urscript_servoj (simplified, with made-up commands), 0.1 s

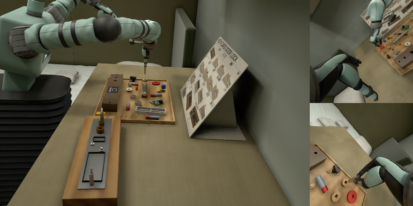R joints 112 47 -91 84 -69 56 129, 566 -2 924, 0 -1 -100, 11 99 -1, 0, tips 13 31 104, 14 46 105, 5 37 55. L joints 136 78 -76 140 129 -106 126, 384 133 1067, 0 0 -100, -100 0 0, 81, tips 13 10 103, 18 -89 104, 3 -90 105. Torso joints 153. Base. Camera 411 -1320 1327, 14 90 -41, 99 -13 5
right: servoj([1.9516, 0.8253, -1.5795, 1.4610, -1.2048, 0.9824, 2.2594])
right: rq_move(255)
right: set_thumb([0.013, 0.031, 0.104])
right: set_index([0.014, 0.046, 0.105])
right: set_middle([0.005, 0.037, 0.055])
left: servoj([2.3651, 1.3646, -1.3229, 2.4465, 2.2589, -1.8450, 2.2004])
left: rq_move(0)
left: set_thumb([0.013, 0.010, 0.103])
left: set_index([0.018, -0.089, 0.104])
left: set_middle([0.003, -0.090, 0.105])
set_torso([0.153])
set_base([0.000, 0.000, 0.0000])

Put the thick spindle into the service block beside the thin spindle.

right: servoj([1.9368, 0.9128, -1.5533, 1.5128, -1.1751, 1.0652, 2.1074])
right: set_thumb([0.015, 0.040, 0.101])
right: set_index([0.015, 0.039, 0.102])
left: servoj([2.3655, 1.3628, -1.3234, 2.4458, 2.2588, -1.8454, 2.2016])
set_base([0.000, 0.000, 0.0001])
